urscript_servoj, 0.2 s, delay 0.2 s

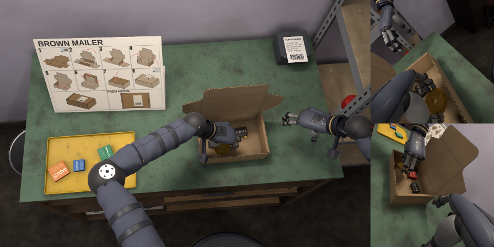R joints 37 54 -34 108 76 -66 -16, 525 -221 122, 6 7 -100, 63 77 9, 96, tips 15 -12 123, 24 105 124, 7 106 125, -10 40 66, -21 39 60. L joints 85 32 -105 90 113 -43 -45, 512 35 63, -1 0 -100, -1 100 0, 53, tips 15 -12 124, 24 -80 125, 6 -80 125, -10 -43 56, -22 -41 51. Torso joints 681. Base. Camera 145 201 1266, 36 -3 -93, -8 -100 0
servoj([0.6474, 0.9404, -0.5900, 1.8857, 1.3280, -1.1472, -0.2769]) # right
rq_move(0) # right
set_thumb([0.015, -0.012, 0.123]) # right
set_index([0.024, 0.105, 0.124]) # right
set_middle([0.007, 0.106, 0.125]) # right
set_ring([-0.010, 0.040, 0.066]) # right
set_little([-0.021, 0.039, 0.060]) # right
servoj([1.4898, 0.5579, -1.8316, 1.5718, 1.9654, -0.7523, -0.7891]) # left
rq_move(114) # left
set_thumb([0.015, -0.012, 0.124]) # left
set_index([0.024, -0.080, 0.125]) # left
set_middle([0.006, -0.080, 0.125]) # left
set_ring([-0.010, -0.043, 0.056]) # left
set_little([-0.022, -0.041, 0.051]) # left
set_torso([0.681])
set_base([0.000, 0.000, 0.0000])

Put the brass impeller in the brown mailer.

servoj([0.6475, 0.9414, -0.5891, 1.8874, 1.3292, -1.1476, -0.2760]) # right
rq_move(1) # right
set_index([0.024, 0.106, 0.124]) # right
set_middle([0.007, 0.107, 0.125]) # right
servoj([1.4121, 0.5345, -1.8578, 1.5166, 1.9515, -0.6885, -0.8442]) # left
rq_move(152) # left
set_thumb([0.015, -0.016, 0.124]) # left
set_index([0.024, -0.078, 0.126]) # left
set_middle([0.006, -0.078, 0.125]) # left
set_ring([-0.010, -0.042, 0.056]) # left
set_little([-0.021, -0.041, 0.051]) # left
